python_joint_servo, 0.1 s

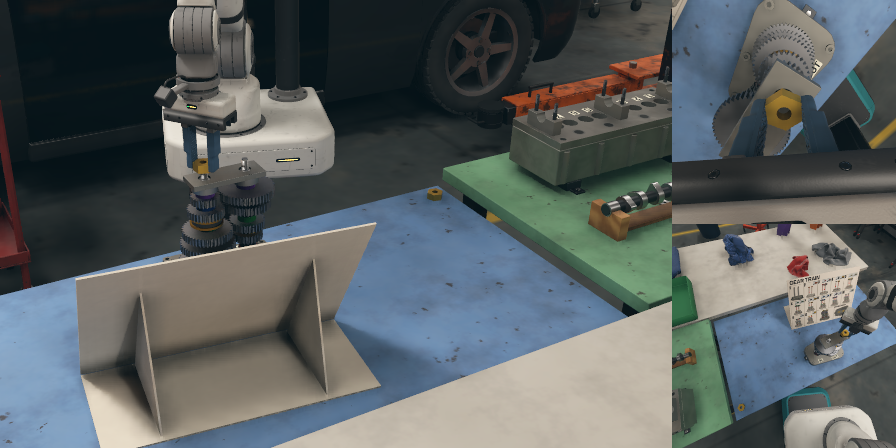R joints 10 11 122 0 47 -156, 463 -72 242, 0 0 -100, -55 -83 0, 29. Torso joints 493. Base. Camera 1887 -135 902, -86 18 -48, 19 98 2
arm.servo_j([0.177, 0.190, 2.128, -0.001, 0.826, -2.731])
arm.gripper.move(0.029)
torso.move(0.493)
base.move(0.000, 0.000, 0.000)

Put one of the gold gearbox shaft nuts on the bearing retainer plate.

arm.servo_j([0.177, 0.203, 2.137, -0.001, 0.803, -2.731])
arm.gripper.move(0.013)
